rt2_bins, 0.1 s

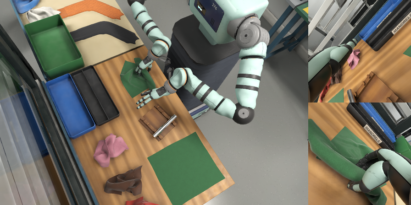R 383 -18 815, 0 2 -100, 100 -6 0, 36, tips 12 15 105, 18 64 105, 4 63 105. L 456 188 912, 20 -1 -98, -98 0 -20, 24, tips 47 -87 63, 22 -121 81, 4 -126 89. Base. Camera 751 552 1938, -27 -31 -91, -87 49 8

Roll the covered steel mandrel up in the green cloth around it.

0 128 128 128 128 128 128 127 128 128 128 128 128 128 128 128 128 128 128 128 128 128 128 178 128 128 128 128 128 128 128 128 128 128 128 128
